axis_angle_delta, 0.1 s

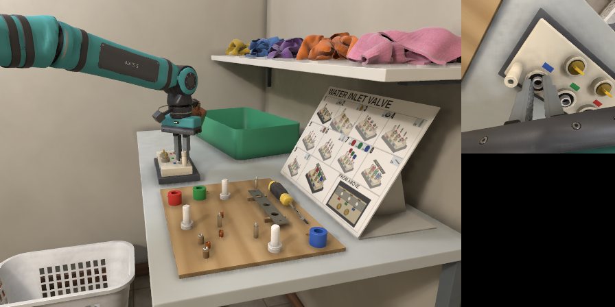R 779 255 67, 0 0 -100, -52 86 0, 15. Camera 323 -680 376, 54 80 -28, 83 -56 -1

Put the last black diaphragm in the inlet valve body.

position: 0.0 0.0 -0.1; gripper: 3.0
